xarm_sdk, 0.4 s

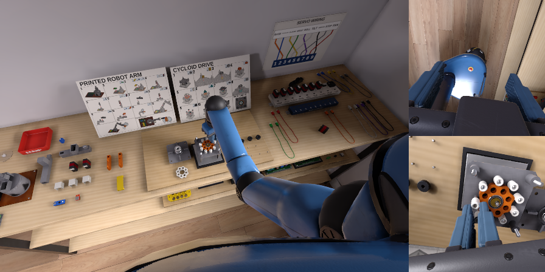R 564 -184 982, 0 0 -100, -34 94 0, 11. L 102 547 1012, 0 1 -100, 100 -8 0, 94. Base. Head -15 57. Camera 98 -18 1758, 53 -14 -84, -26 -97 0
right.set_servo_cartesian([563.9, -183.5, 982.2, -179.9, 0.0, -160.0])
right.set_gripper_position(98)
left.set_servo_cartesian([102.3, 547.4, 1012.4, -180.0, -0.4, 85.7])
left.set_gripper_position(850)
base.move(0.0, 0.0, 0.0)
head.move(-14.8, 56.9)

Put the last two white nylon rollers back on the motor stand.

right.set_servo_cartesian([563.9, -183.5, 971.6, -179.9, 0.0, -160.0])
right.set_gripper_position(0)
left.set_servo_cartesian([102.4, 547.6, 1012.3, -180.0, -0.4, 85.7])
base.move(0.0, 0.1, 0.0)
